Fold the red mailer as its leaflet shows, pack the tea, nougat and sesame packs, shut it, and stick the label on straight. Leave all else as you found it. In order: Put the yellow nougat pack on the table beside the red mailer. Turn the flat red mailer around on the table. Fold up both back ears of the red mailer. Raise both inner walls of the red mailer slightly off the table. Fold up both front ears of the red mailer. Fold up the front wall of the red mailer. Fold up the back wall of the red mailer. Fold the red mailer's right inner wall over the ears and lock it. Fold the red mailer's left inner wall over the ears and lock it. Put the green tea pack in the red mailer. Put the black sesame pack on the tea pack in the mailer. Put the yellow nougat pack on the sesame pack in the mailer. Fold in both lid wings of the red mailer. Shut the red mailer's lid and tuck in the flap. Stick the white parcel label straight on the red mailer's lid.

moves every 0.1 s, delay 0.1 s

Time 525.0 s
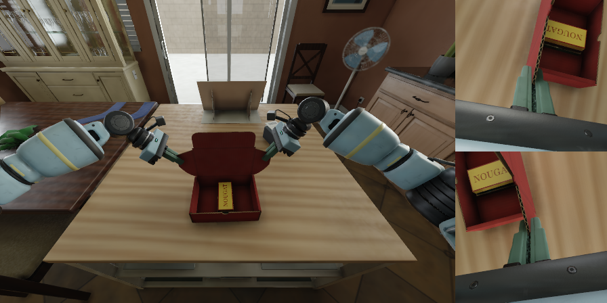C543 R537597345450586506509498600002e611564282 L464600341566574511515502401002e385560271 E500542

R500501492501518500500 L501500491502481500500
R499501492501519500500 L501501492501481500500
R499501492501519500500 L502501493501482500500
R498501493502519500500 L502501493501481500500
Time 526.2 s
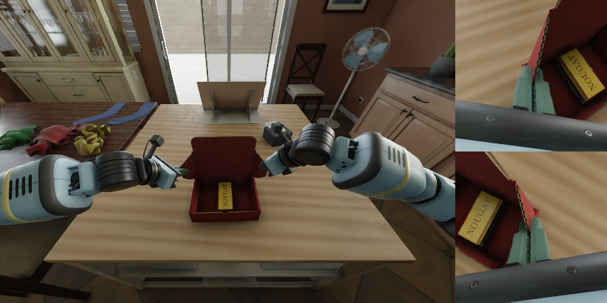C543 R533598337468582548578494562002e619567275 L468601333538568562582507443002e378563262 E500542

R495501496501519501500 L505503496501481498500
R495502496501519502500 L505503497501481498500e517511515
R495502496502519502500 L505503497501481498500
R495502495503518502500 L505504497502482498500
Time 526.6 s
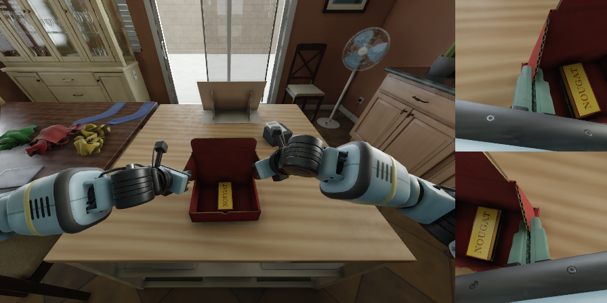C543 R531598334480579557592496538002e614571277 L471601331521565573595505468002e384568267 E500542

R495502495505517502500 L505505496504482498500
R495503494506517503500e485509505 L505505496505482497500
R495504494507517503500e484509505 L505506495506483497500
R495505494508516503500 L504507495507484497500
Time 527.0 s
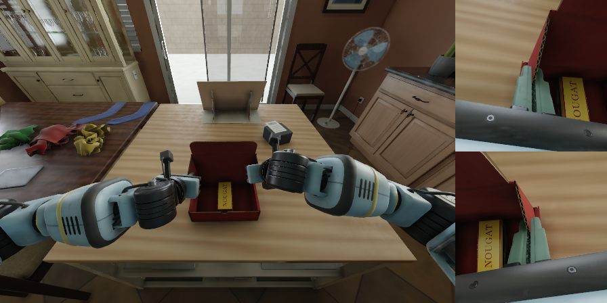C543 R528599332494573568600499510002e606576280 L474602328502557582600501497002e396578273 E500542

R496506493510514503500 L503508494509486497500
R499508491513508502500 L502510493512492498500
R501510489516503501500 L500512491515497500500
R501512488518501501500 L499514490517499501500e501514491
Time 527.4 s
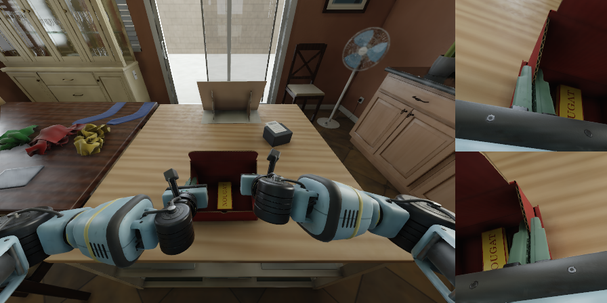C543 R527603328500558581600503497002e604583278 L476606325493539592600497509002e402586272 E500542

R501513489518501501500 L498514491517499501500e502513492
R501514490519500500500 L498515492518499501500e503515491
R501514491517500500516 L499514494517499501500e505515492
R501509494511501501500 L499509496510499500500
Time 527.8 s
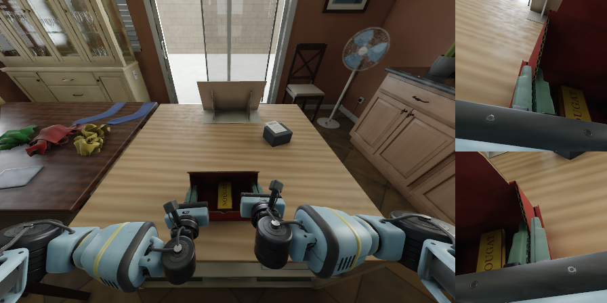C543 R527608323500534594600504498006e605589273 L475611321493513599600496508002e403592269 E500542

L499504499503499500500
R500501500500500500500
R500501498
R500497488
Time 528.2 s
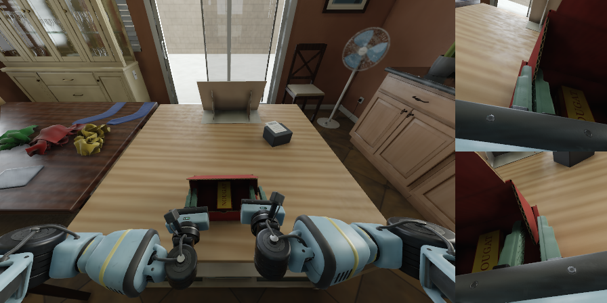C543 R528609322500531595600505498018e605591272 L475612321492510599600495508002e403593268 E500542

R503492477e502500498
R515490476499498498500e516493494
R527492483498496496500e531486488
R529496497496493493500e537478488
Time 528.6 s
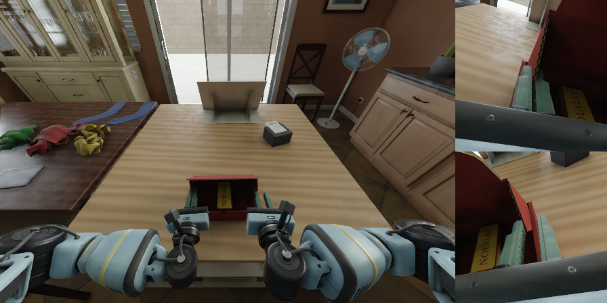C543 R534606313498533594600502501018e612588269 L475612321492510599600495508002e403593268 E500542

R523498510494490490500e535470491
R516497519493489488500
R510495523493488489500
R504490521493488489500
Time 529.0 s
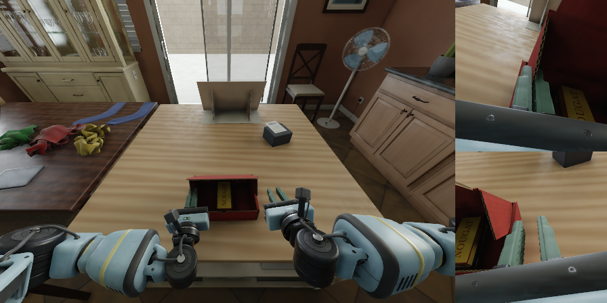C543 R541605319491541591598488515018e622579267 L475612321492510599600495508002e403593268 E500542

R500483517493488489500
R497478512493488488500 L500501500
R495477507492488488500e501468510
R493475504492488489500e500467510
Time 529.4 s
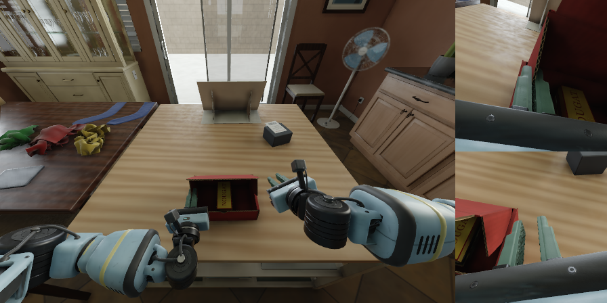C543 R541597325483552584590474534018e627566268 L475612321492510599600495508002e403593268 E500542

R492474503493488489500e496469510
R493475502493489488500e497472509
R494476502492489488500e494472509
R493475503492488489500e493471508
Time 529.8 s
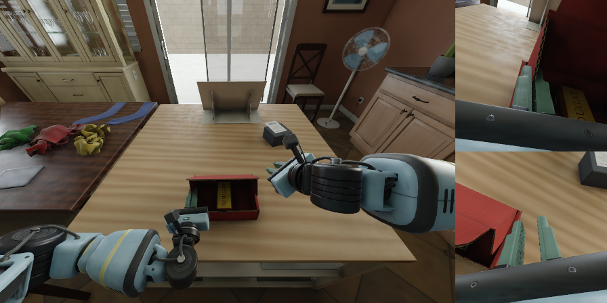C543 R538585327480565573575463554018e625550274 L475612321492510599600495508002e403593268 E500542

R493475503493488489540
R493476502493488488540
R491477502493488488540
R485480501493488489536
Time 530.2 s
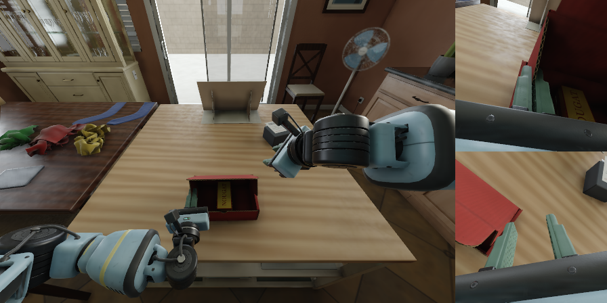C543 R534574328480576562557458570054e621539277 L475612321492510599600495508002e403593268 E500542

R479486500492488489500
R475493498492488488500
R473499497493488488500e468485518
R473502497494489489500e467488517
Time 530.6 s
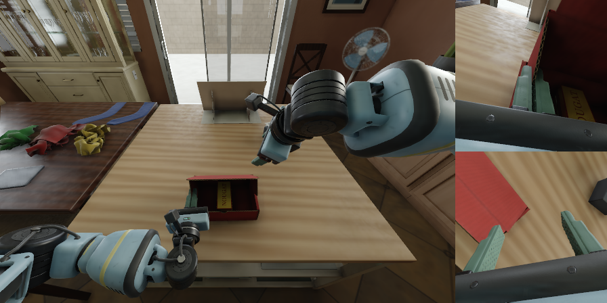C543 R525570327483584551538458582075e612533283 L475612321492510599600495508002e404593268 E500542

R473502497493489489500e465489515 Le500499500
R473503497493488489500
R473503497493488488500
R473503496493488488500
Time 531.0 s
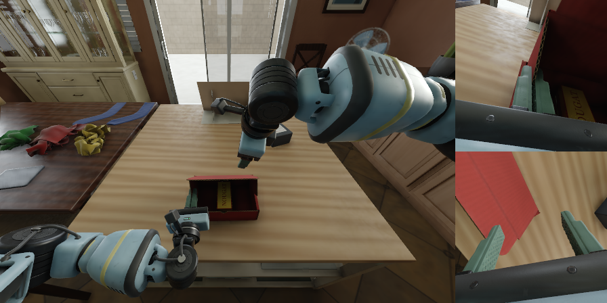C543 R514571325490591540516462591075e597529289 L475613321492510599600496508002e404593268 E500542

R474504496494489489500
R478510497495492493500
R483516499497496496500
R490518499
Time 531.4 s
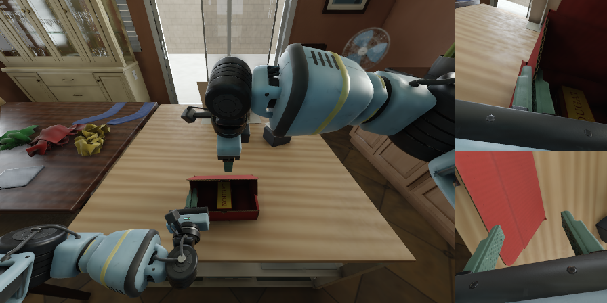C543 R503576324499595531497469595075e579528294 L475613321492510599600496508002e404593268 E500542

R496514500
R500508500
hold
hold
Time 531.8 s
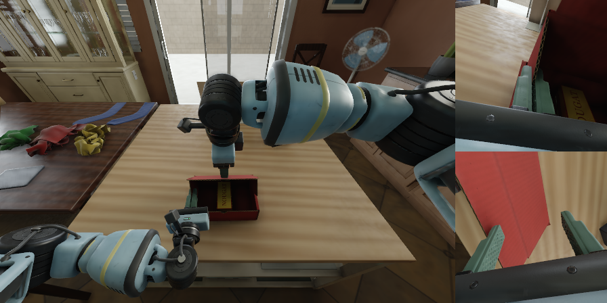C543 R502579324499595531497469595075e578530294 L475613321492510599600495508002e404593268 E500542

hold
R499505494
R497510488501499500500e501500500
R497514486
R497517487
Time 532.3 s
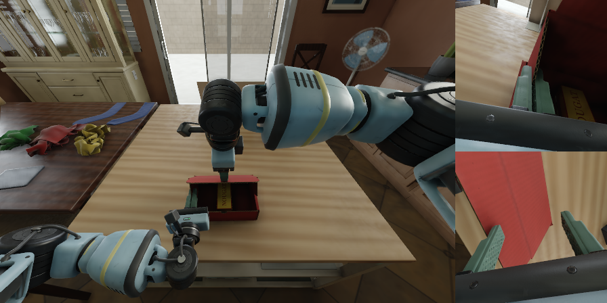C543 R501581321499595531497469595075e579530294 L475613321492509599600495508002e403593268 E500542

R497520490
R497522493
R497522497
R497522500
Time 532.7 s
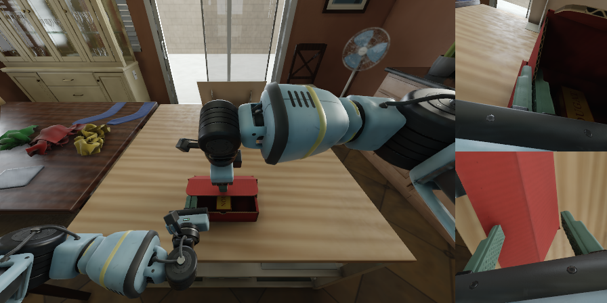C543 R500589317499595532496468595075e578535295 L475613321492509599600494508002e403593268 E500542

R496522504
R496521508
R497519511
R497516512
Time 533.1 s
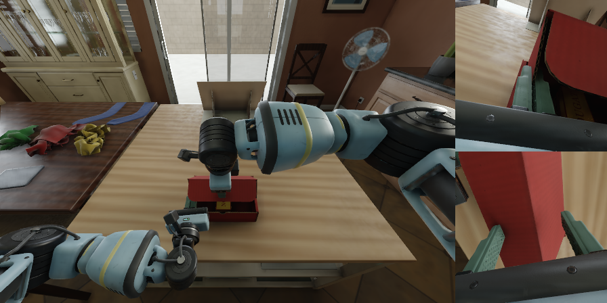C543 R499597319499595531496469595075e577538296 L475613321492509599600494508002e403593268 E500542

R498506505
R499497496
R500491493e503490499
R500489493e502490499
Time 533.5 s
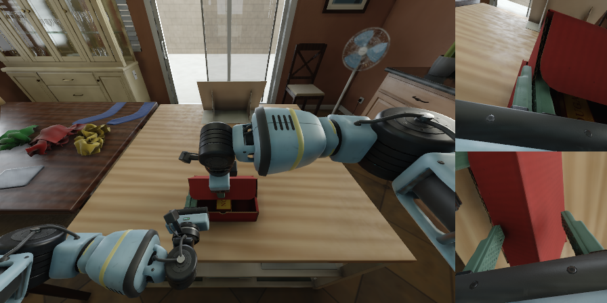C543 R499599320499595531496469595075e576539295 L475612321492510599600495508002e403593268 E500542

R500487494
R500488496 L500500500500500501514
R500492498
hold
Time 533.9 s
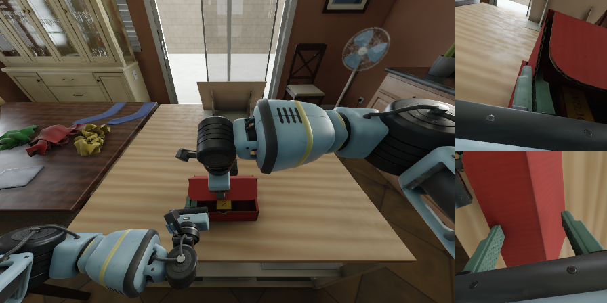C543 R499594317499595531496469595075e577536295 L475613321493510599600495508003e403593268 E500542

hold
L501500499
L501499489
L502498478499500500500
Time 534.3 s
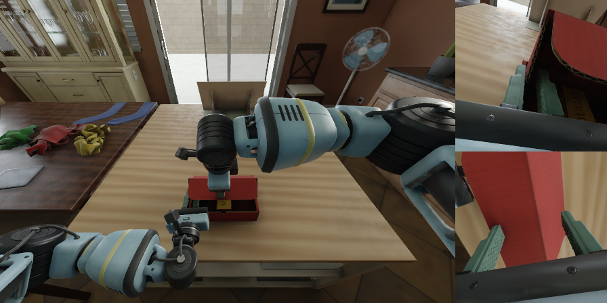C543 R499593317499595531496469595075e577536295 L475612320492510599600496508016e403593268 E500542

L503498472497502501500e497512488
L502499472495505501500e491510485
L493500480492508502500
L485501490490510502484
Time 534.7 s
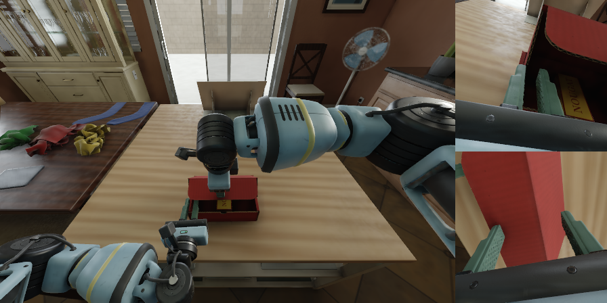C543 R499593317499595531496469595075e577536295 L476612309497516599600497503016e399595262 E500542

L484505504489511502500
L489508515488512503500
L494511520488511503500
L498512520490510502500e486476502
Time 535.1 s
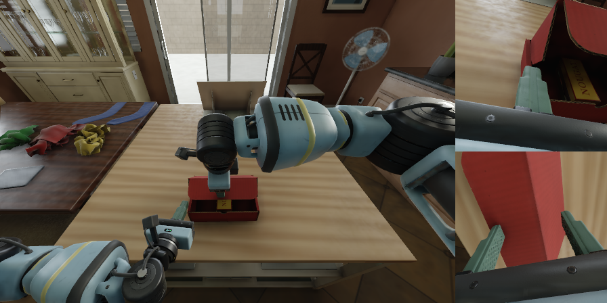C543 R499593317499595531496469595075e577536295 L470614312513533593599500486000e386584260 E500542

L501511515494506501500
L502510509
L502510503
L501510501
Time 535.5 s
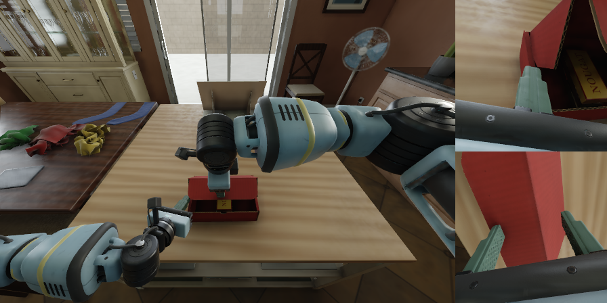C543 R499593317499595531496469595075e577536295 L471619317519540590598500479000e385581260 E500542

L500510498
L500513497
hold
hold
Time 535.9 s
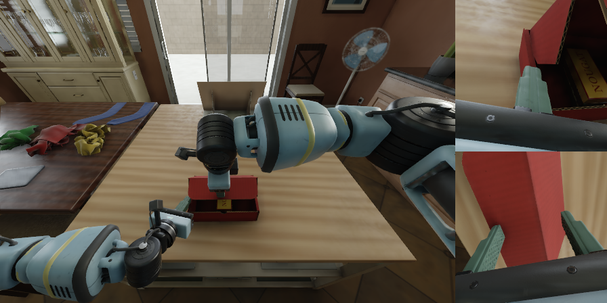C543 R499593317499595532496468595075e577536296 L471620317519537591598500480000e385583260 E500542

hold
R499507502499502500500
R499513503
R499516504500502500500
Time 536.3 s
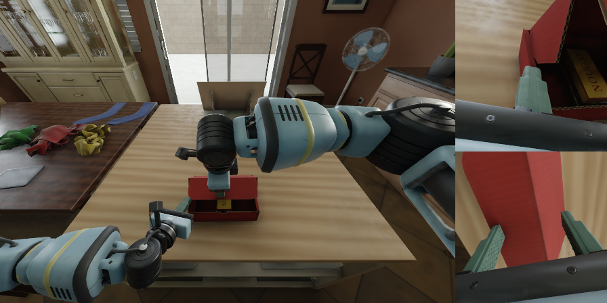C543 R499595318499595531498469595075e576538296 L471620317519537591598500480000e385583260 E500542

R499516504
R499516505
R499516505
R500515505 L499512499
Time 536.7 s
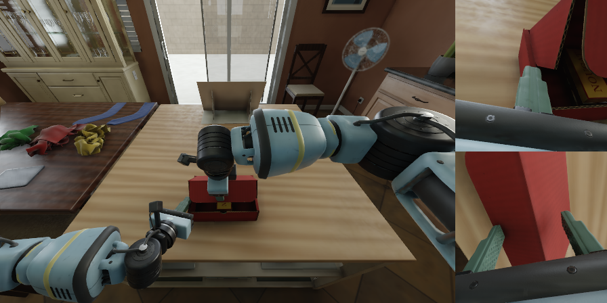C543 R498601319500595531499469595075e575541296 L471620317519537591598500479000e385583260 E500542

R500515505
R500516506
R500517506500500500500e499506500
R500516505499500500500
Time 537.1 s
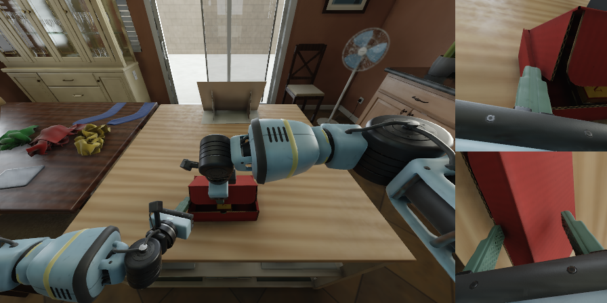C543 R498608320500595530499470595076e575545296 L471620317519537591598500479000e385583260 E500542

R500517504498500500500
R500517502498500500500
R500516501498500500500
R500514500495500500500
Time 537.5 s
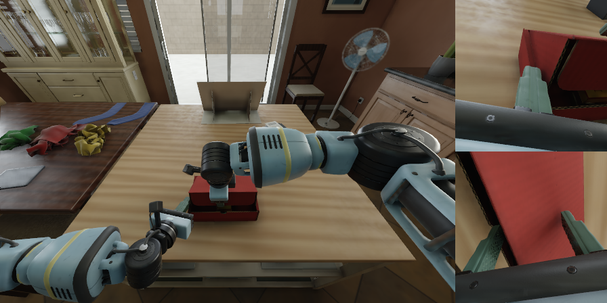C543 R498614320500596528499472596076e574548296 L471620317519537591598500479000e385583260 E500542

R501514497491500500519
R501510495492500500500
R501505491494500500500
R500503487495500499500 L499512499
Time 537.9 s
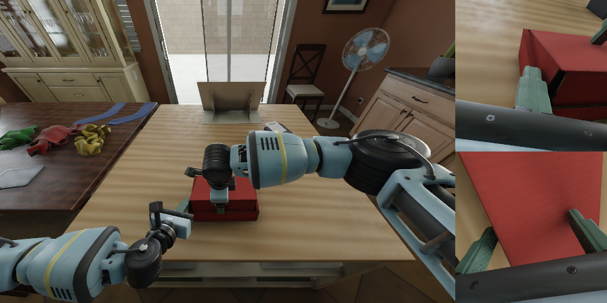C543 R498618319499598519499481598096e574551296 L471620317519537591598500479000e385583260 E500542

R500503484494500499500
R500503485489500500500
R500505487484500500500
R500508489485500500500e497507500
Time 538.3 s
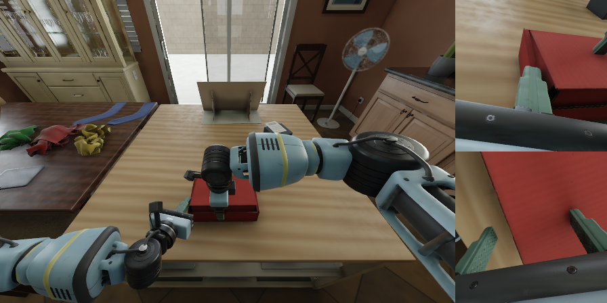C543 R498618314500599511499489599096e574552296 L471620317519537591598500479000e385583260 E500542

R500510489489499500500
R501509492494499500500
R501509494
R501507496498500499500
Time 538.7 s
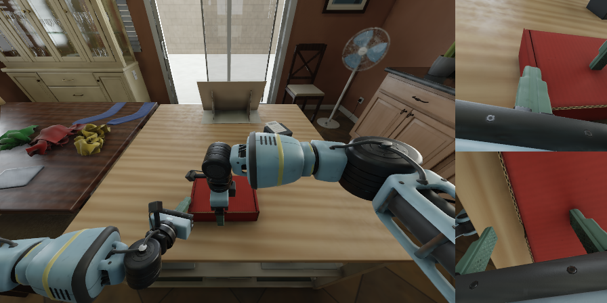C543 R498621310499600497499503600096e574555296 L471620317519537591598500479000e385583260 E500542

hold
hold
R501494497 L499504498494503503500
R500481498 L499496498492506505500e493481505
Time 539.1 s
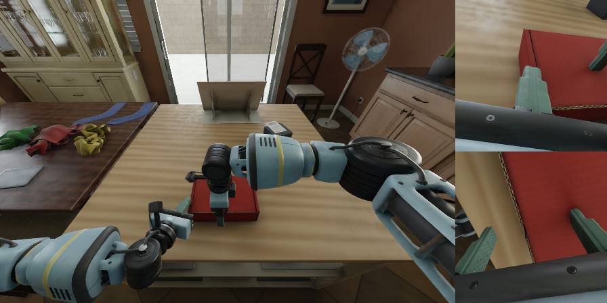C543 R498621310500600498499502600096e574555296 L471620317519537591598500479000e385583260 E500542

R500471504499502501500 L498489496490508507500
R500471508502504502500 L496485495490511509500
R502479513505508504500 L494485494490512509500
R504486519507513507500 L492486494490512509500
